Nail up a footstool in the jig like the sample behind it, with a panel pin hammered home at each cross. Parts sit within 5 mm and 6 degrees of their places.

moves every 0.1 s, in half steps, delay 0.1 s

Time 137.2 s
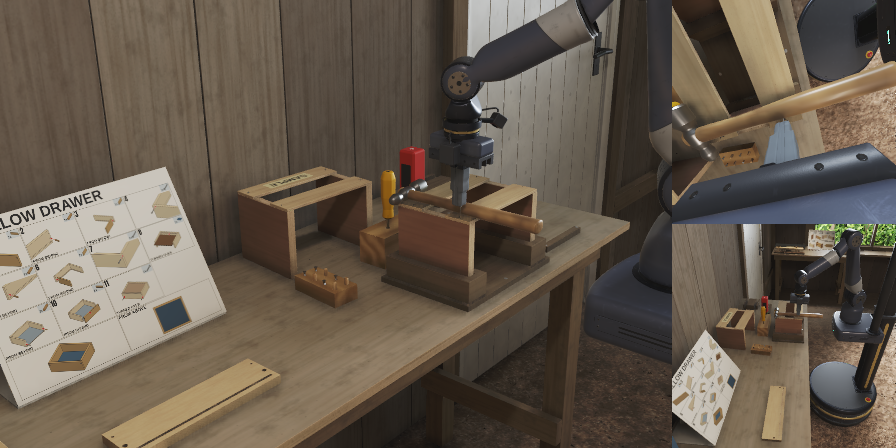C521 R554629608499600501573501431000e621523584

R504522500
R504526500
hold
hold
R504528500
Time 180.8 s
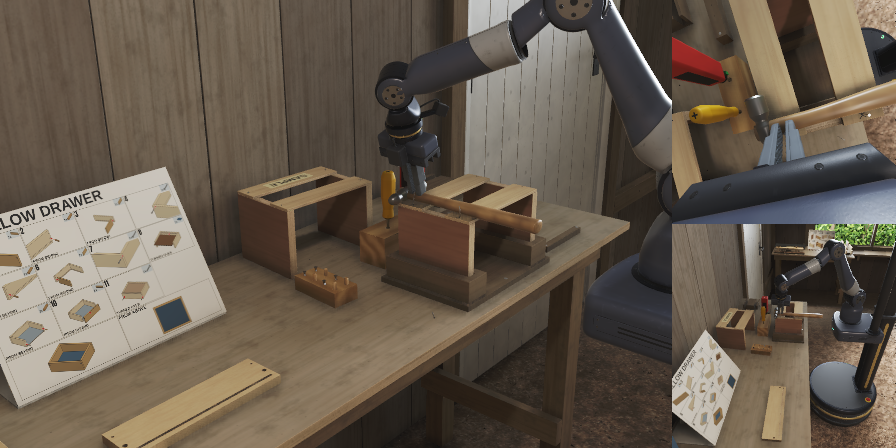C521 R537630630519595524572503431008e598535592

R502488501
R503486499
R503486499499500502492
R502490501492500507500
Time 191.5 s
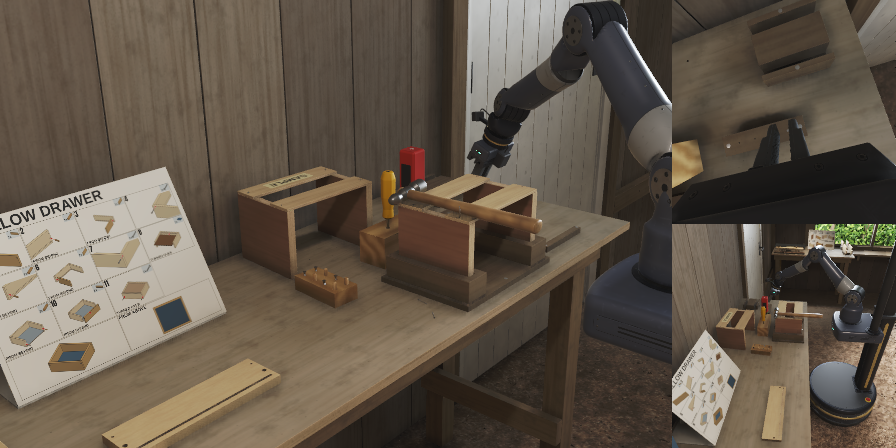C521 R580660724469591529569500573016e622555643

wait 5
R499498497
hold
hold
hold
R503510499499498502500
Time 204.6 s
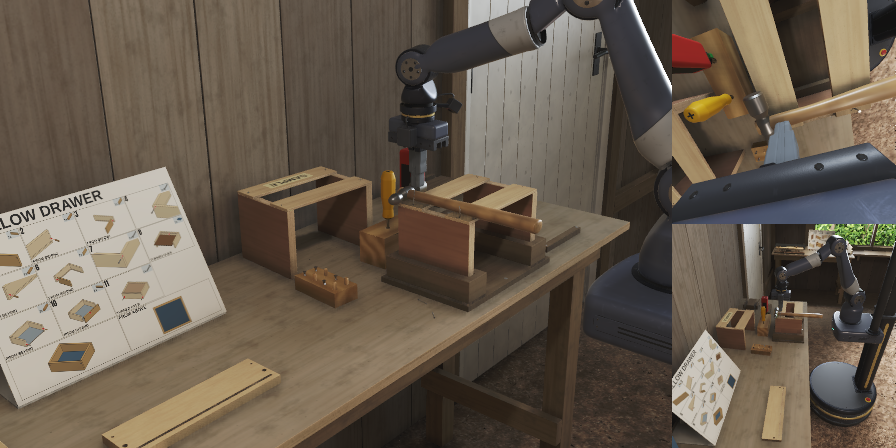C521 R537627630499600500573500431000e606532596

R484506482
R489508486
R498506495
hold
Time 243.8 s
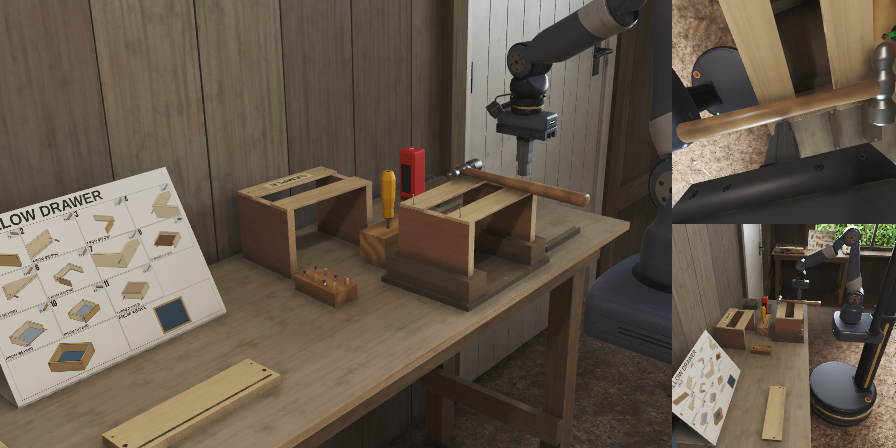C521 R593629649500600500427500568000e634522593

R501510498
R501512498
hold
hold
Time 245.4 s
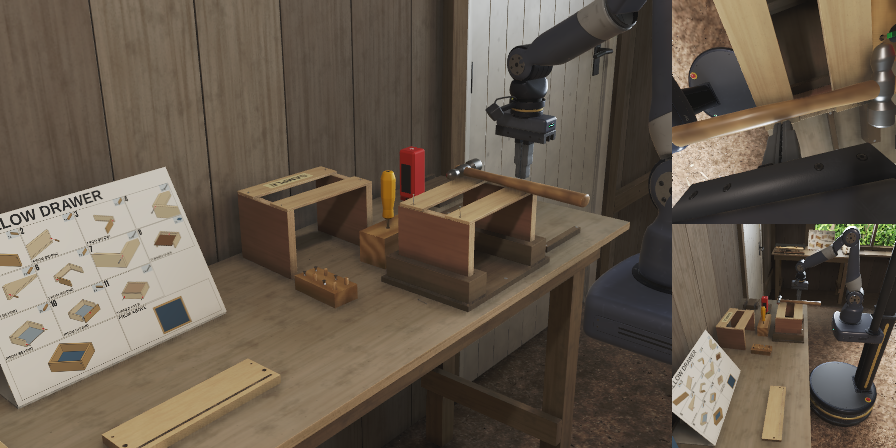C521 R592630650498600501427498568000e634522594

hold
R503498499500500500516
R503492499
R503486499
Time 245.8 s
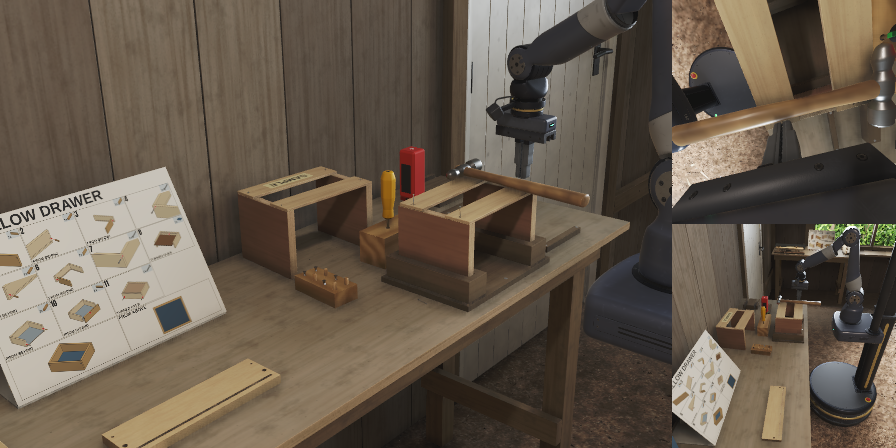C521 R592630650498600501427498568006e634522594

R499482497
R494482493
R492484489
R494490493
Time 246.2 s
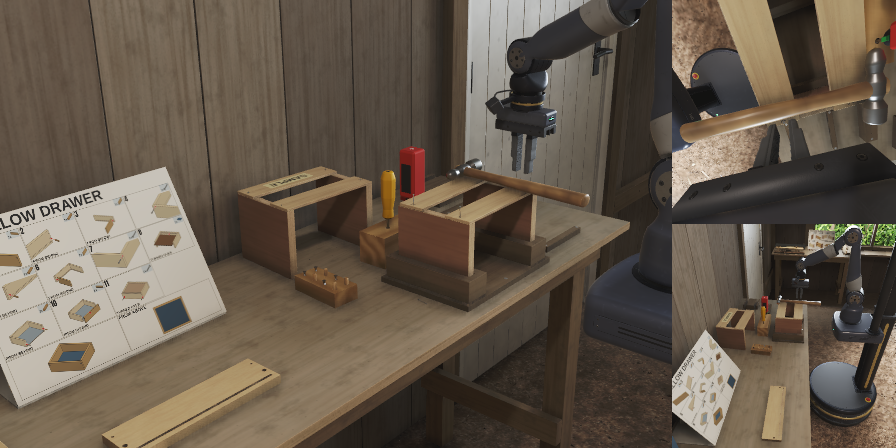C521 R592626649498600501427498568017e635521592

R499496497
hold
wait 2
R487480490500508500503
R473456478500518500506
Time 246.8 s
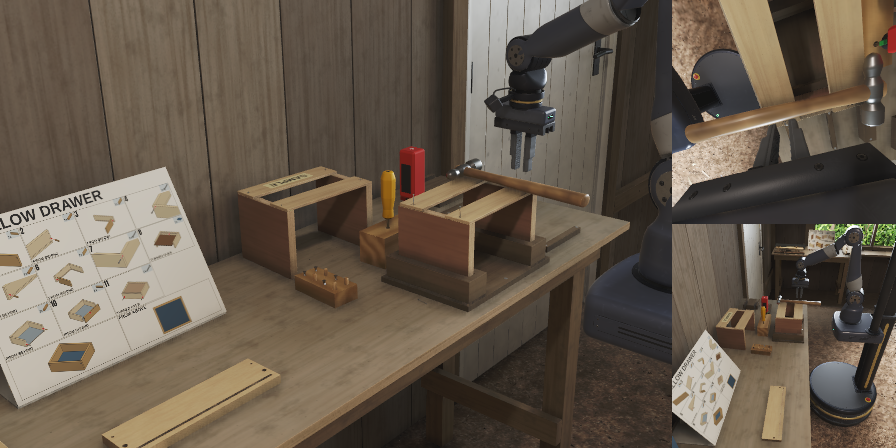C521 R591625648498600501427498568017e636521591

R461436466500526500500
R454426461500532500504
R449420458500536500500
R447418457500536500504
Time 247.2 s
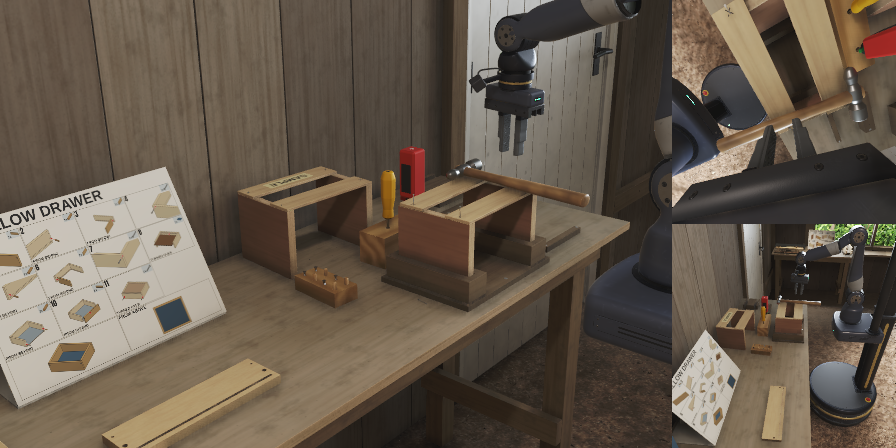C521 R583613641499600501441498581027e638520585

R444424454500536500500
R439434451498536499504
R433458446497536501500
R426482441499536502504
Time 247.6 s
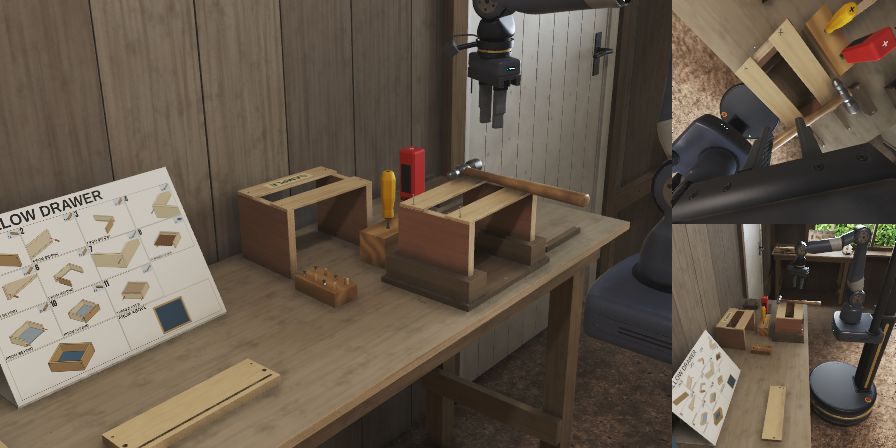C521 R568595629500600502468498595035e637520582

R421496434500536500500
R417500432498536499504
R418506435499536502500
R425514440499538502504
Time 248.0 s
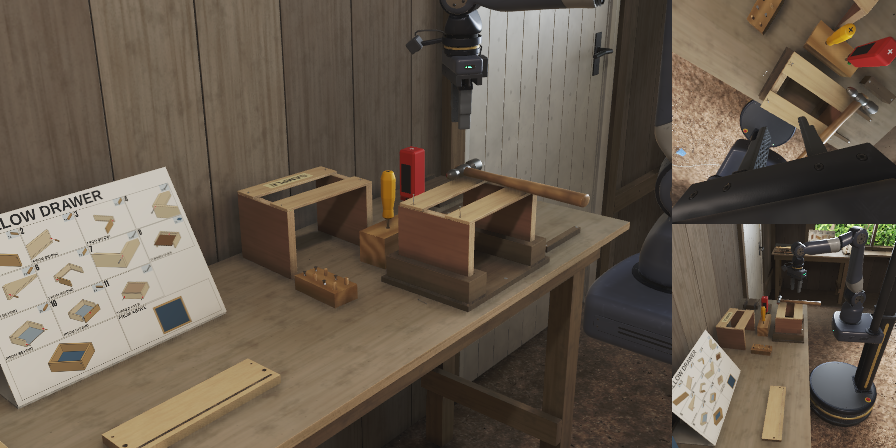C521 R553594616501600502492498600043e630521583

R438538448499538502500
R452566462499538502504
R472588476499536502500
R485600486499532502503
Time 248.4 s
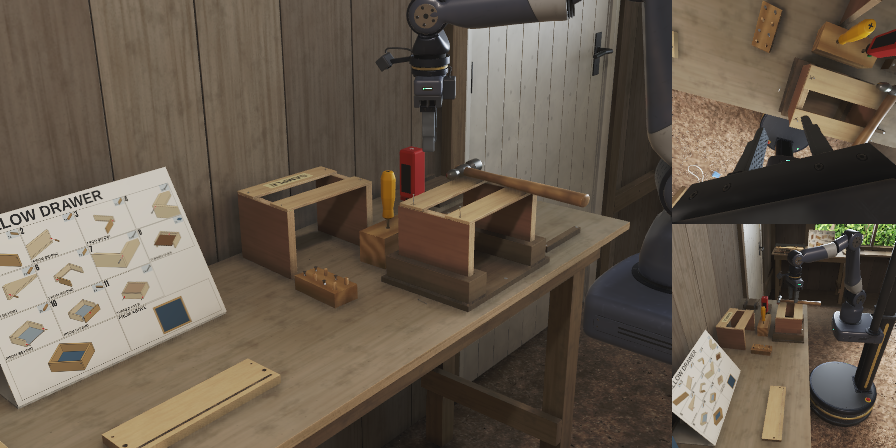C521 R539602605501600502520498598051e618524583

R487604490499532502500
R487608490499532502504
R489606490499532502500
R489604490499532502504
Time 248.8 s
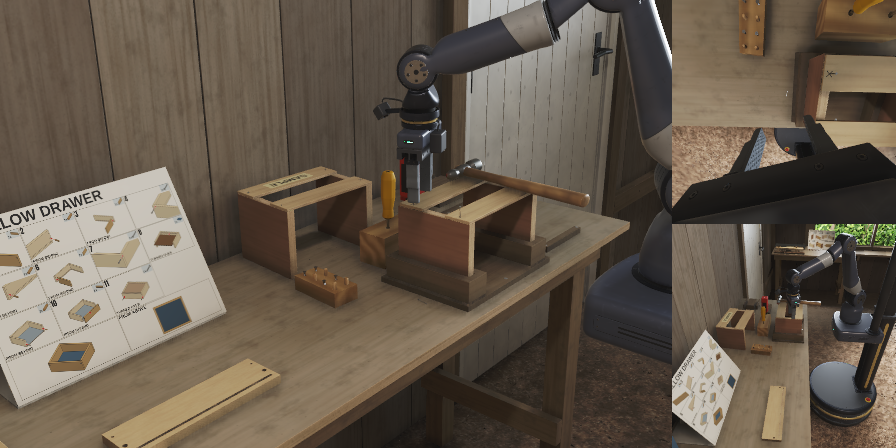C521 R535625602501600501544499590058e609528584

R489604490499532502500
R490604489499532502503
R490602489500530500500
R491598491500528500500
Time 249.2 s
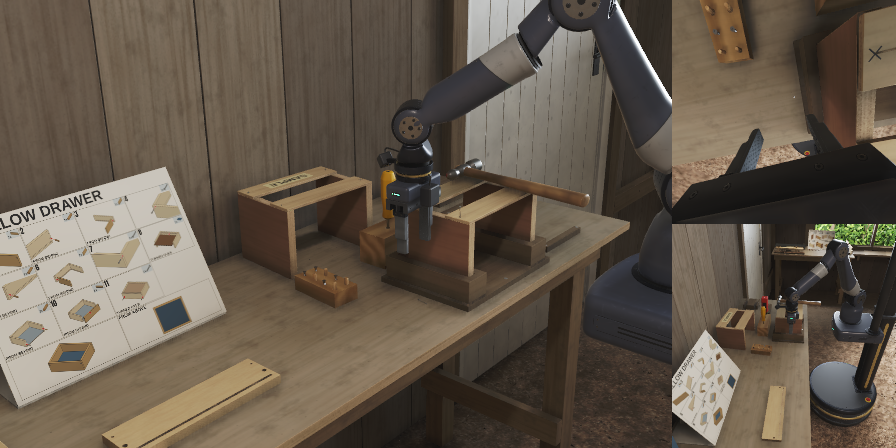C521 R532649599501600500565499576065e596536586

R498582499499520502500
R506564505499510502500
R512548508
R512536508
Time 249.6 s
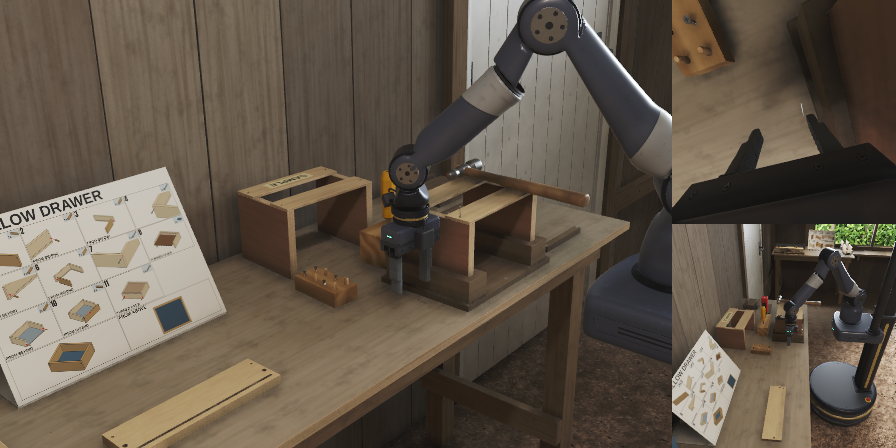C521 R531668599501600500575499566065e586544588

R508520506
hold
hold
hold
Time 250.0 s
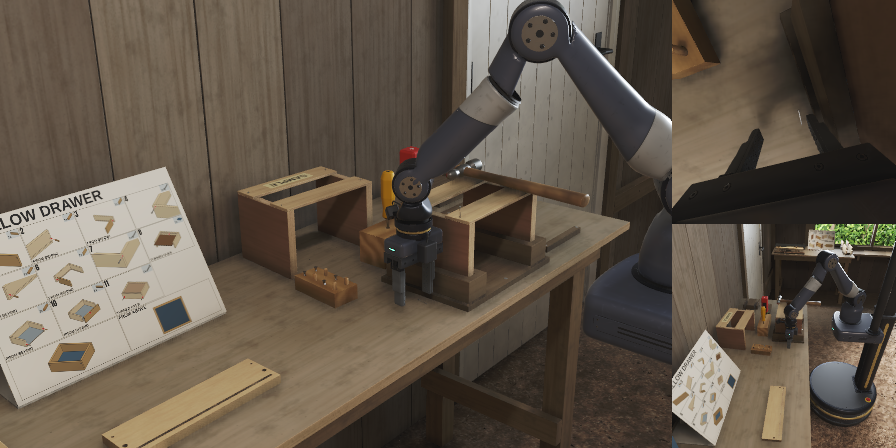C521 R533673600501600500576500566065e583547589

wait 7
R504498502
hold
hold
hold
R501506498
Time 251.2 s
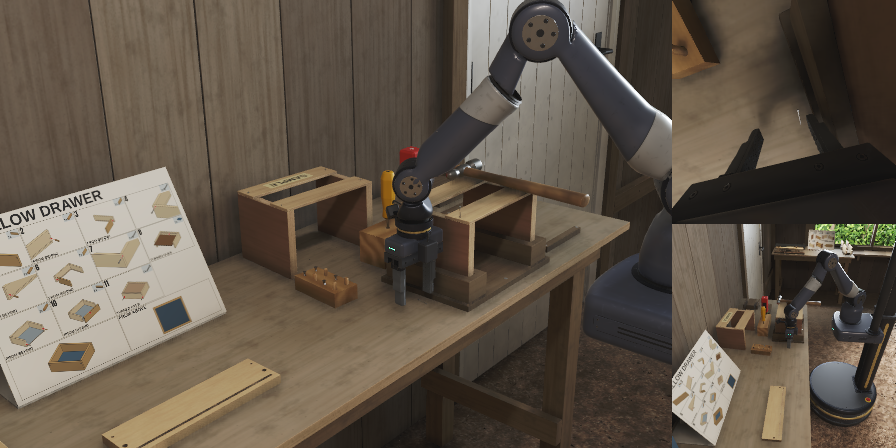C521 R533673600501600500575500566065e584547589

R499514497
R498518499
R500516500
R502508501
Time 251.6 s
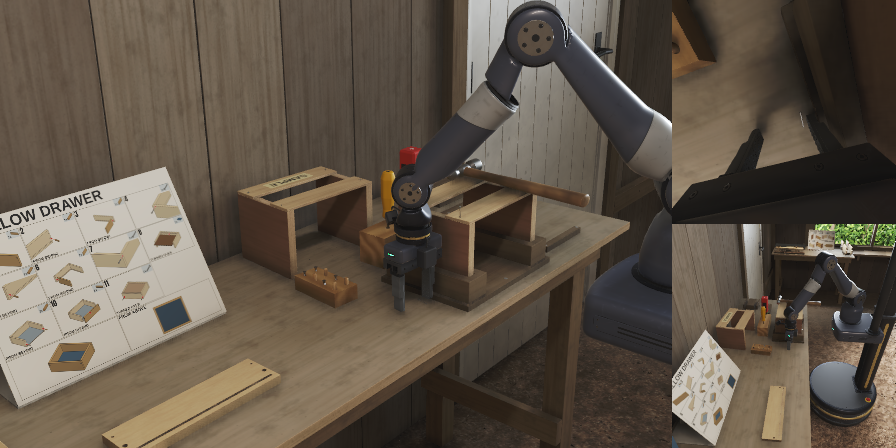C521 R532676600501600500575499566065e582548589

hold
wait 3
R502500501
R502502501
hold
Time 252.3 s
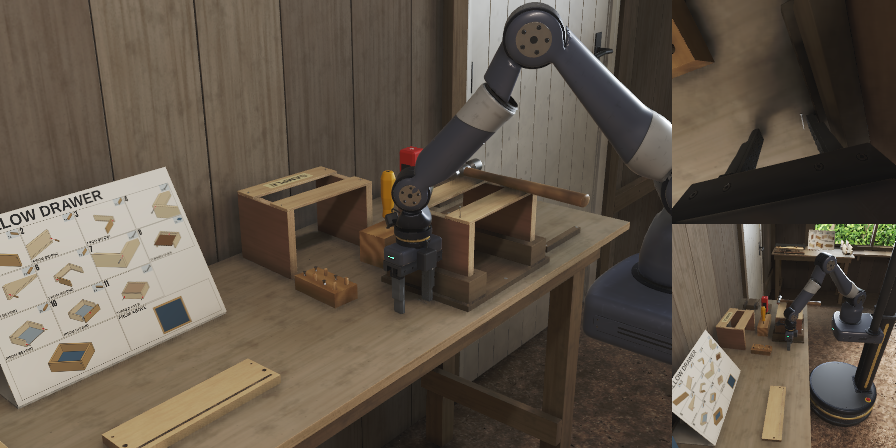C521 R532677600501600500575500566065e581549590

hold
hold
R502500501
R502502501
hold
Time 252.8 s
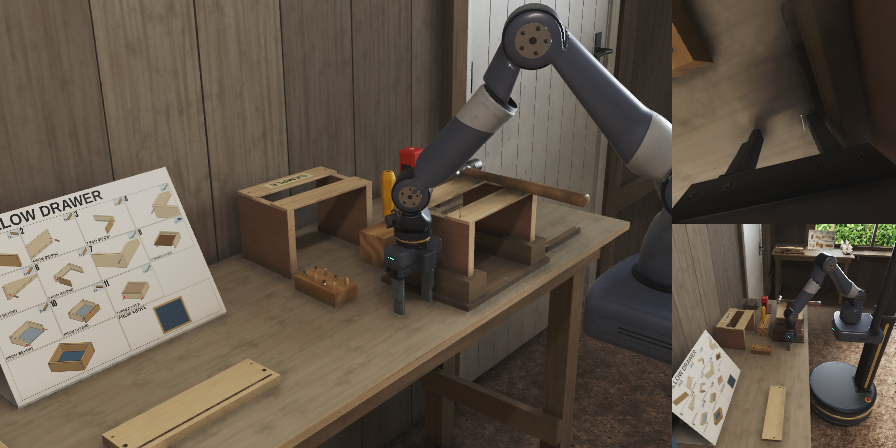C521 R532677600501600500575500566065e581550590

hold
hold
R502502501
hold
R502504501
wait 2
R502502501
R502500501501502498495
hold
R501500503502500501500
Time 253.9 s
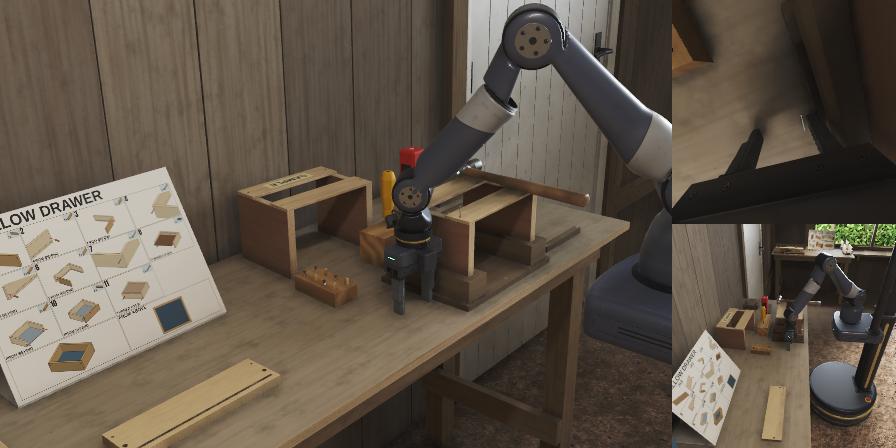C521 R532677600500600500576500565064e581550590

hold
hold
R502500501500500500493
hold
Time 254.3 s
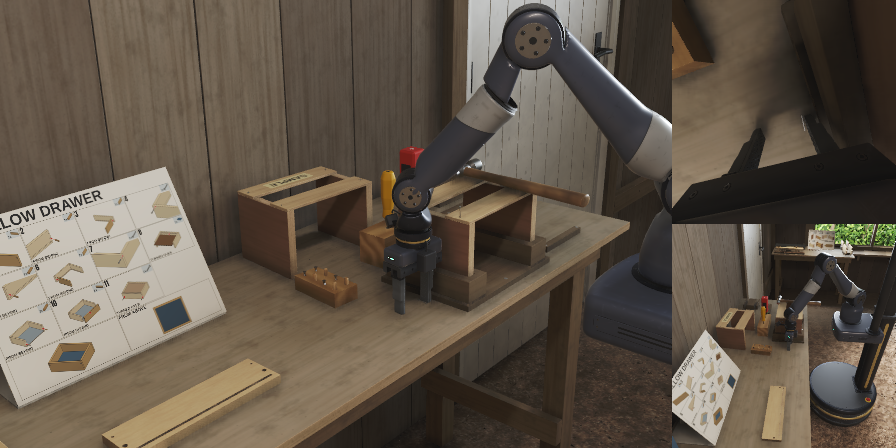C521 R532677600500600500576500565060e581550590

hold
R504500502501500498491
hold
hold
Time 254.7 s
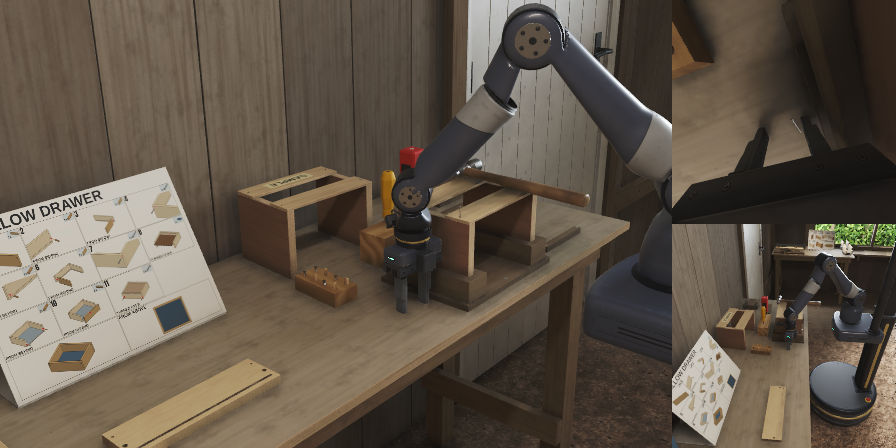C521 R532677600500600500576500566045e581550590

R502500501500500500492
hold
R504500502
R504500502500500500492
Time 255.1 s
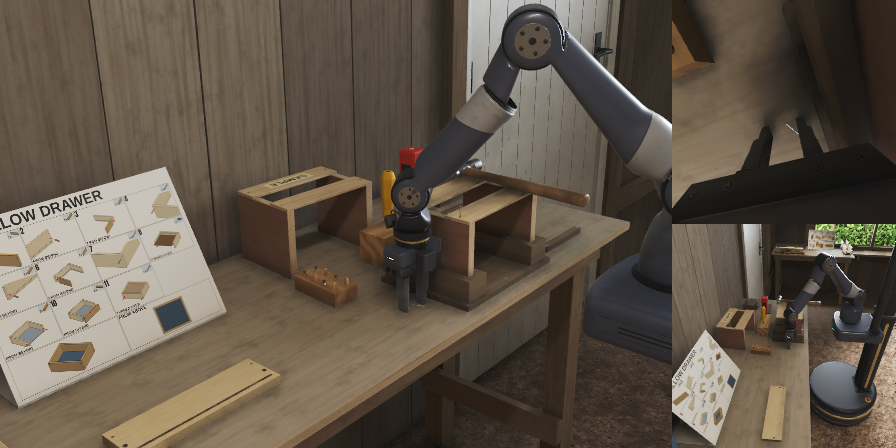C521 R532677600500600500575500566037e581550590

hold
hold
R502500501500502500491
hold
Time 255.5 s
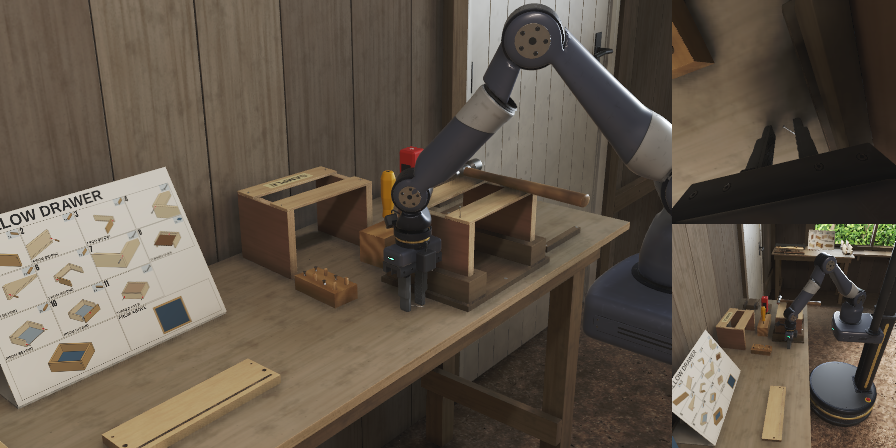C521 R532677600500600500575500566029e581550590

hold
R502500501503500499493
hold
R504500502500500500500
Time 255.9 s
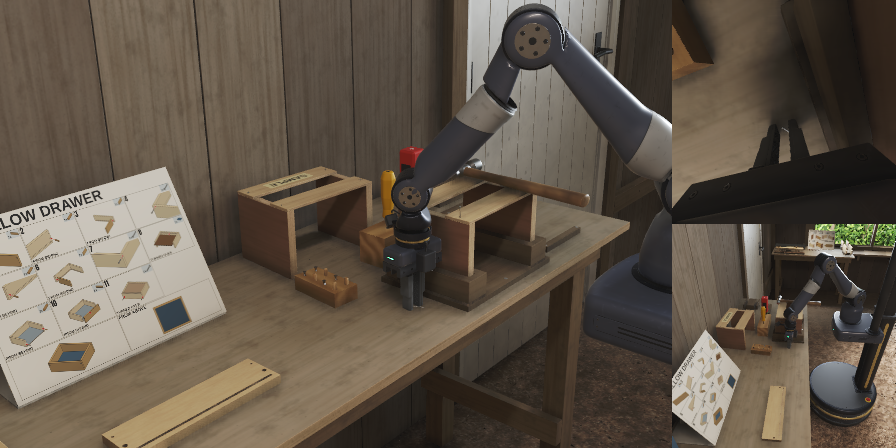C521 R532677600500600500576500565013e581550590

hold
R504500502500500500487
hold
hold
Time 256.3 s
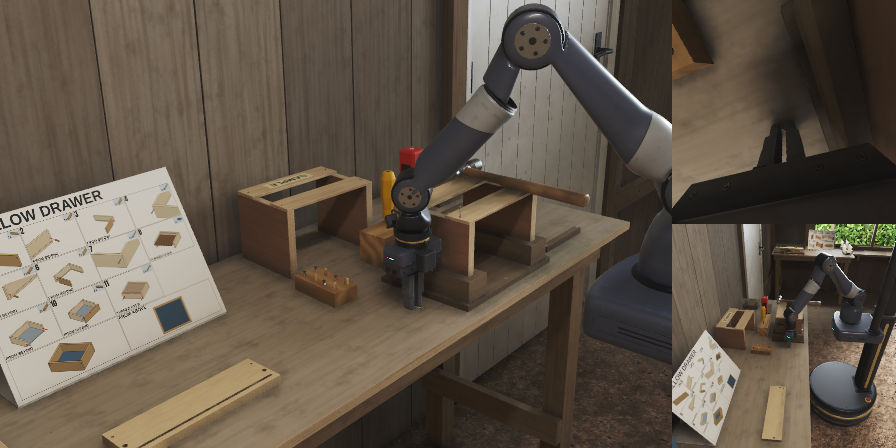C521 R532677600500600500576500565004e581550590

hold
hold
hold
R499496493500494500500
R494492484500486500500
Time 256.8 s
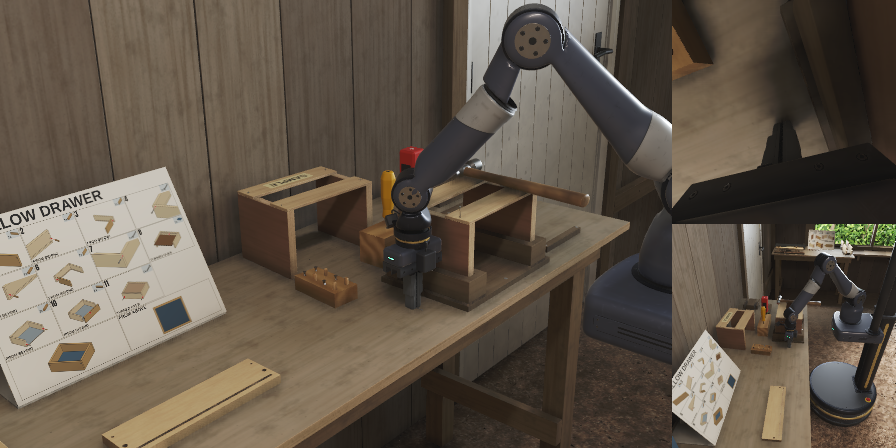C521 R532677600500600500576499565002e581550590

R489492472500476500500
R484496464500468500500
R481498460500466500500
R483498461499466502500
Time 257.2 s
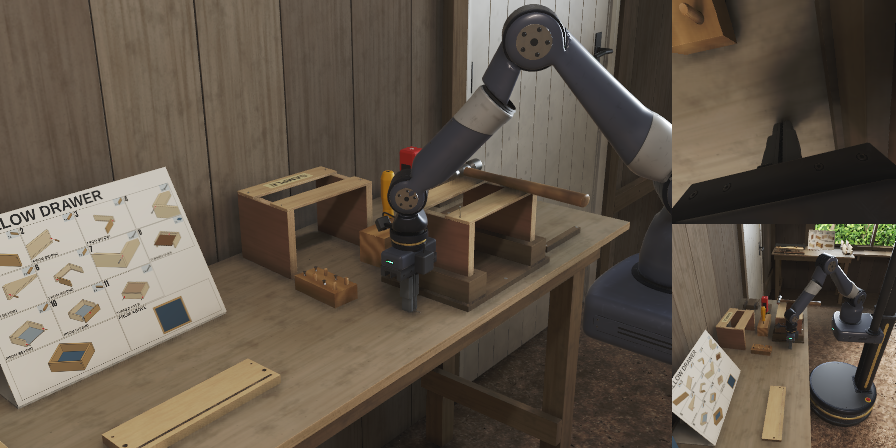C521 R530677594501600501564499577002e580550586

R484498464499470502500
R487498472498468499500
R494498484498442499500
R500498496499416502500
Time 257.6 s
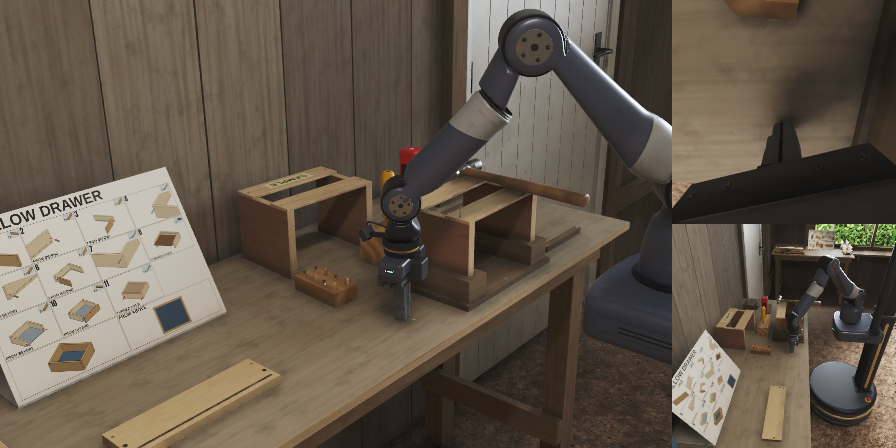C521 R526677587501600500543499590002e578551582

R503500499500404500500
R502498501500402500500
R502498501500400500500
R502498501500400500500
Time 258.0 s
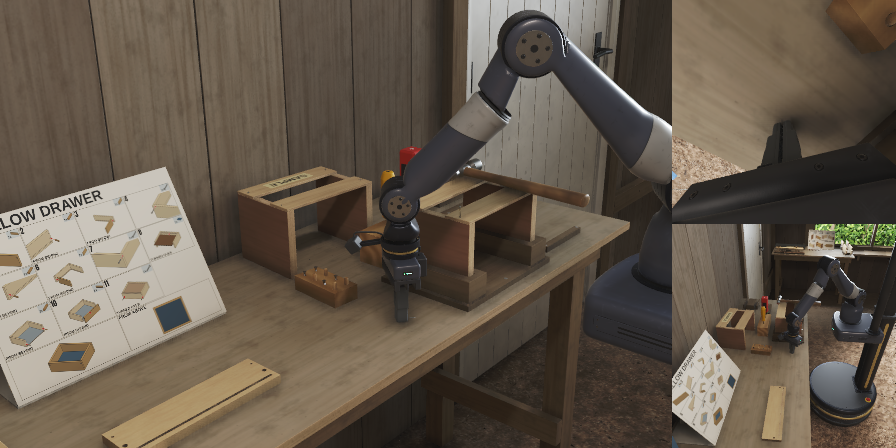C521 R526677586500600500476500597002e578551581

R502500501500400500500
R502500501500406500500
R502500501500442500500
R502502501500480500500
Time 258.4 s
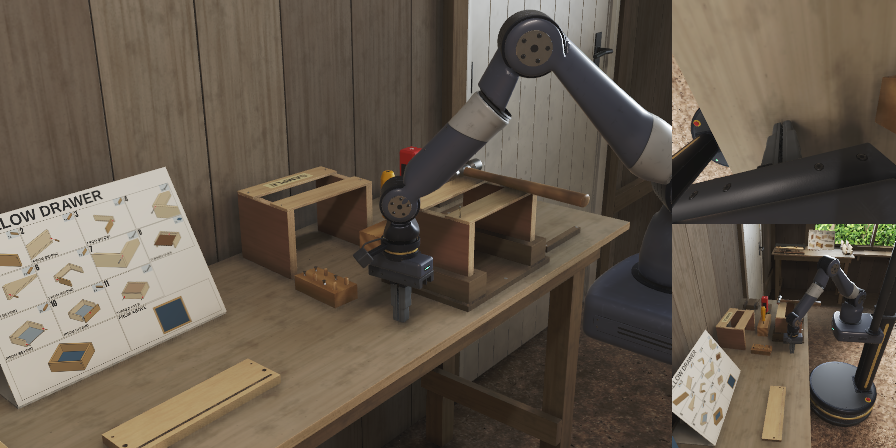C521 R526677586500600500416500555002e578551581

R502504501
R502504501
hold
hold
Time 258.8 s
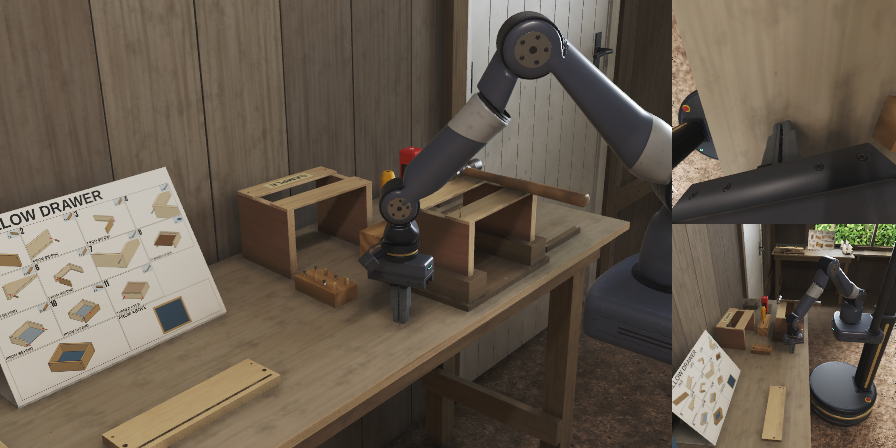C521 R526677586500600500412500547002e578552582

R503500499
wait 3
R502500501500500500511
hold
hold
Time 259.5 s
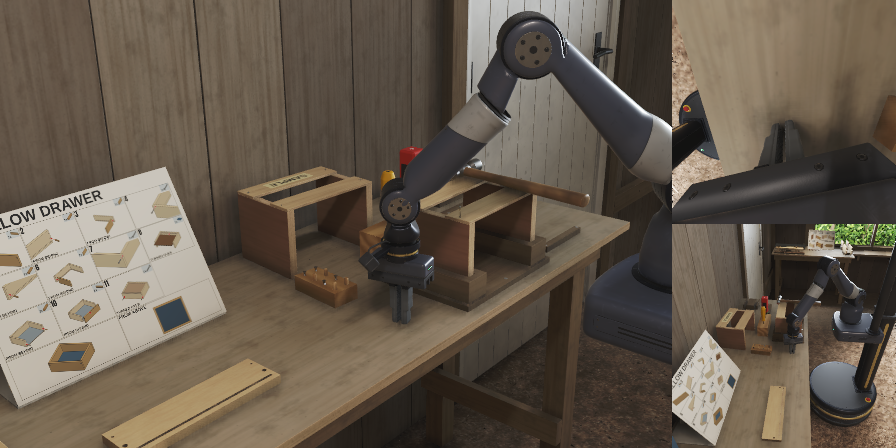C521 R526677586500600500412500547013e578552581

hold
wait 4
R502494501500500500511
R502488501503500499500
R503486504512500493500
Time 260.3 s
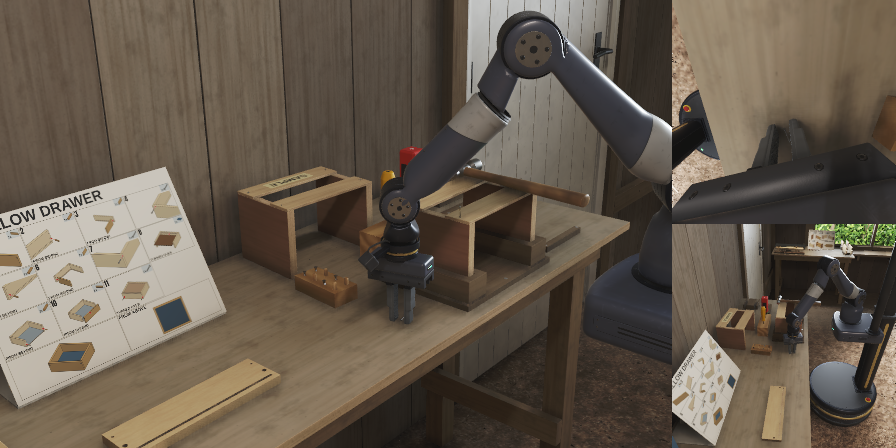C521 R526677586501600500412500547023e578552581

R503490504524500487500
R503492504530500483500
R503492504533500482500
R503492504533500482500
